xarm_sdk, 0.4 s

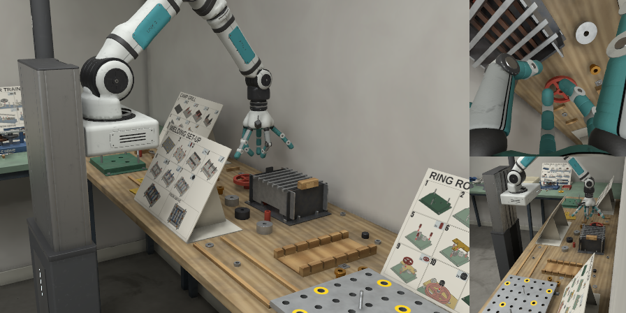R 591 43 181, 0 -2 -100, -2 100 -2, 33, tips 0 -25 146, 111 -36 131, 14 20 147, -14 20 146, -112 -36 129. Base. Camera -382 -1400 654, 50 82 -27, 86 -52 1
arm.set_servo_cartesian([591.5, 43.3, 180.8, -178.7, 0.2, -178.8])
arm.set_gripper_position(176)
arm.move_thumb(0.0, -24.6, 146.4)
arm.move_index(110.9, -35.9, 131.0)
arm.move_middle(14.4, 19.6, 146.7)
arm.move_ring(-14.3, 19.6, 146.4)
arm.move_little(-112.1, -36.4, 129.3)
base.move(0.0, 0.0, 0.0)

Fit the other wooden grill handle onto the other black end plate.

arm.set_servo_cartesian([563.1, 139.2, 179.0, -179.3, 0.1, -179.8])
arm.set_gripper_position(181)
arm.move_thumb(0.0, -25.0, 146.6)
arm.move_index(113.9, -36.9, 128.0)
arm.move_middle(14.6, 20.2, 146.9)
arm.move_ring(-14.5, 19.8, 147.1)
arm.move_little(-111.9, -36.9, 129.2)
base.move(0.0, 0.2, 0.0)
